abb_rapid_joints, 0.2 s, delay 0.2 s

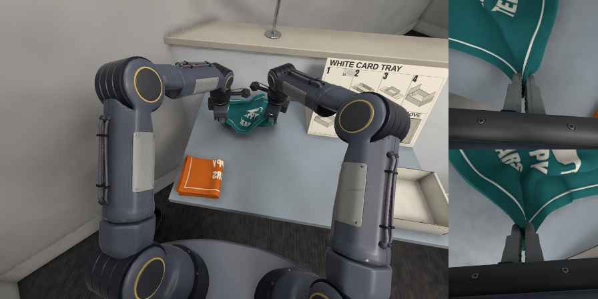R joints -11 62 10 57 -38 62 -44, 659 -66 91, 20 -3 -98, 95 -23 20, 5. L joints -9 51 2 72 -30 53 -55, 620 128 90, 18 1 -98, -97 -16 -18, 4. Torso joints 490. Base. Camera 46 13 694, 58 11 -81, 18 -98 0
T_ROB_R: MoveAbsJ [-11.3,61.6,10.2,56.5,-37.9,61.8,-44.4], vmax, fine, tool0;
T_ROB_R: g_MoveTo 4.5;
T_ROB_L: MoveAbsJ [-9.0,51.4,2.4,71.8,-30.0,53.4,-54.9], vmax, fine, tool0;
T_ROB_L: g_MoveTo 4.2;
Set_torso [489.6];
Set_base [0.0,0.0,0.0];

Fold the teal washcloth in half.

T_ROB_R: MoveAbsJ [-9.9,54.2,13.1,62.5,-40.0,62.3,-47.0], vmax, fine, tool0;
T_ROB_R: g_MoveTo 0.0;
T_ROB_L: MoveAbsJ [-9.7,46.6,3.7,72.1,-29.8,56.8,-58.0], vmax, fine, tool0;
T_ROB_L: g_MoveTo 0.0;
Set_base [0.0,0.1,0.0];
